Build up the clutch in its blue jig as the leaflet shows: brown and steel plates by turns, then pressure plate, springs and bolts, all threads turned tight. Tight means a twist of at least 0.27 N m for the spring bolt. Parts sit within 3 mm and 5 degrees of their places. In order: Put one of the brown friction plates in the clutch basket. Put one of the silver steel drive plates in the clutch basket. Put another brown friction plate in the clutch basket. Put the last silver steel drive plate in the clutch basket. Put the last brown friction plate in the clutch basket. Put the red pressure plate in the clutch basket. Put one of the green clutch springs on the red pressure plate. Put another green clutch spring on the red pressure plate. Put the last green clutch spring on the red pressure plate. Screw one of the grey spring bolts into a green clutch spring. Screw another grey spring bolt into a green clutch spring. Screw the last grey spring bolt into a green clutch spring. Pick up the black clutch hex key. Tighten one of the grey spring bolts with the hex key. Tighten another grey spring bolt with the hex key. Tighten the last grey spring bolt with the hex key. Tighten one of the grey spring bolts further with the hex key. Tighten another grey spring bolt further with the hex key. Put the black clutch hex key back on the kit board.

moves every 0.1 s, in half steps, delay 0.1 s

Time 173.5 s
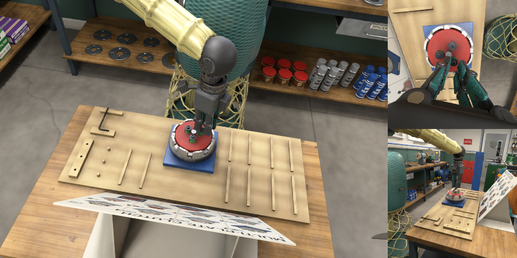C551 R520653382500600500540500592018e427569453

R501500508500388500500e469550480
R497500508500388500500e471550482
R497500508502388500500e471548484
R495500507502388500500e475546483
R495502505500390500500
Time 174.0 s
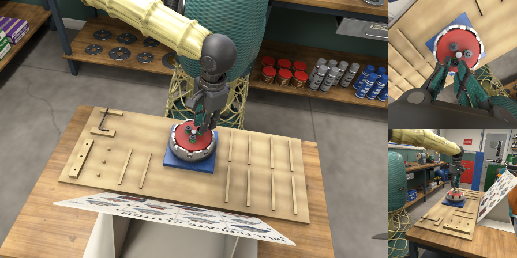C551 R520653384500600499449501586018e419582448

R495502505500392500500e478544487
R494500503500392500500
R492500501500396500500e484544486
R496500501500430500500e488532490
R498500500500472500500
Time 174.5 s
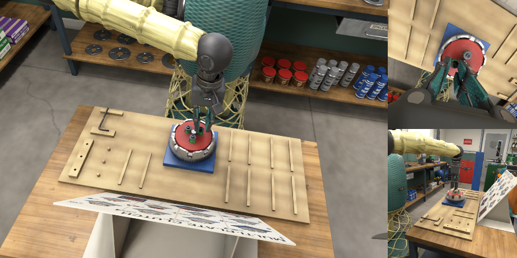C551 R518653385501600499400501492018e413594444

hold
hold
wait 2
R502500500
hold
hold
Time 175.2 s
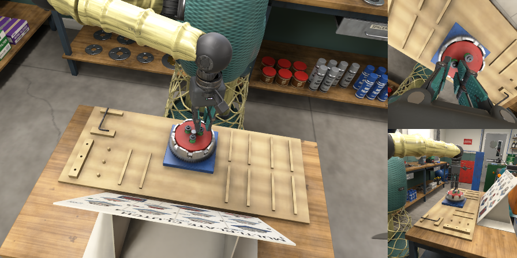C551 R518653385501600499402500480018e413595444

R500504500500498500500
R498506502
R496508503500498500500
R496508503
R500506500502498502500
hold
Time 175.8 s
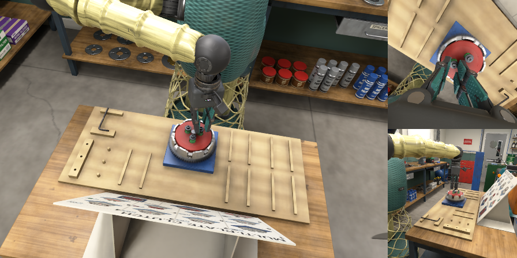C551 R517655386501600499402500479018e412596444

R502500500500500500500
hold
R498498502500500500482
hold
hold
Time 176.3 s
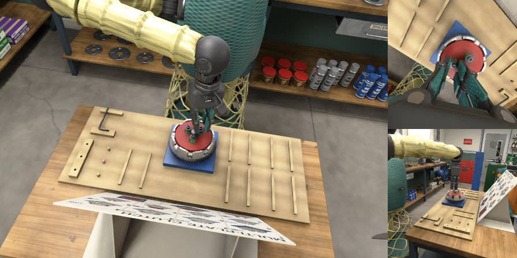C551 R517655386500600500402500478018e412596444

hold
R504500499500506500500
R506498501500544500500e505486503
R508498501498584500500
R510498499498604500500e516460512
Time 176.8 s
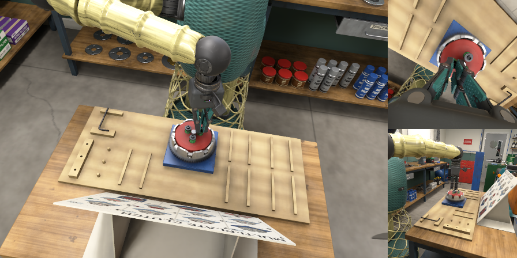C551 R517655386500600500400500492008e413595444

R510498497498606500500e518462512
R508498497500608500500e520458513
R507498495500610500500e522454515
R505498493498612500500e525452517
R505498493498612500500
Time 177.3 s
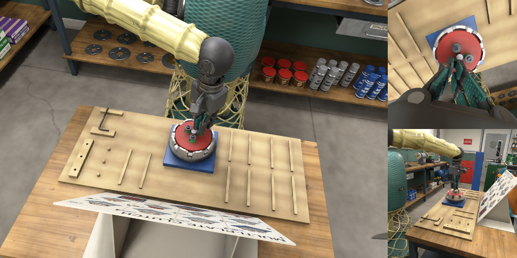C551 R519655385500600501438500579008e418584447

R503498492498612500500e529450518
R501498492498612502500e529452518
R499498492500612502500e533450519
R495498493500614500500e536448525
R495498495498616502500e538446527
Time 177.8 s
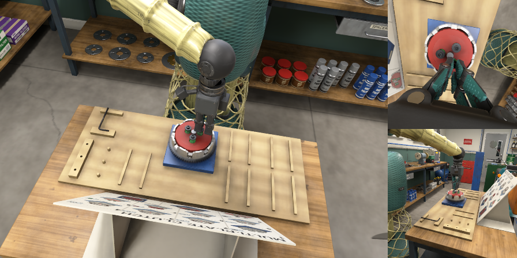C551 R520655382501600500537499593008e426571452

R493498495498618502500
R493498497500600502500
R496498499500556502500e522474515
hold
hold
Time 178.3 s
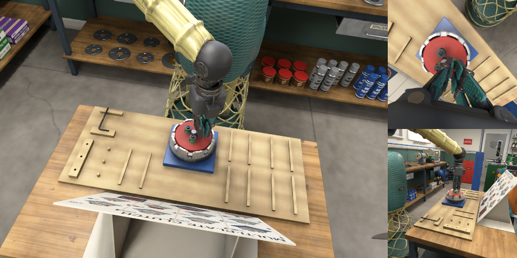C551 R518655381501600500596499529008e435559458

hold
R500498502500498500510
R500498502500500500509
hold
R500500500
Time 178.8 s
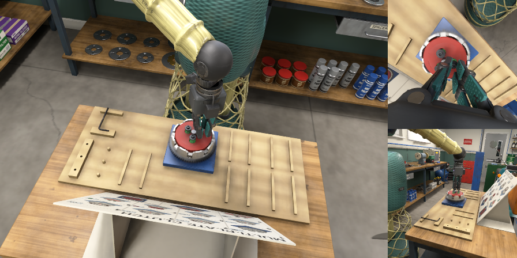C551 R518655381501600500596499528017e435559458

R502500500500482500500
R504500501500442500500
R507500505500410500500e466542477
R507500505500396500500
R505500505500394500500e462552475
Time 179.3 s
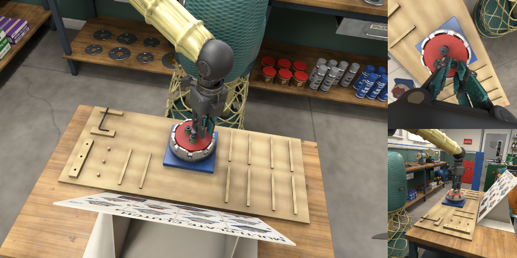C551 R519655382500600500579500561017e431563456

R505500507500396500500
R503500508500396500500e469550478
R501500508500396500500e471550478
R499500508502396500500e473546482
R499500508502394500500e475544483
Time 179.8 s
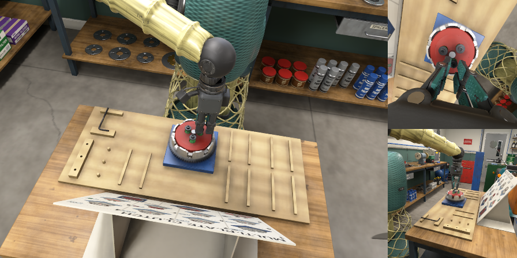C551 R520655384500600499493501600017e422577450

R499500508500394500500e475546483
R495502507500396500500e476546485
R493502505500396500500
R494500503500394500500e482542488
R494500503502394500500
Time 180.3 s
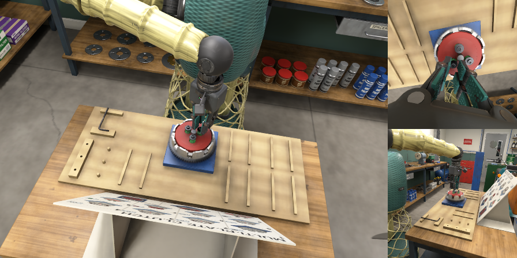C551 R518655385500600500413501550017e415588446

R492502501502396500500e484544486
R494500499500412500500e486538488
R498502498500450500500
hold
hold
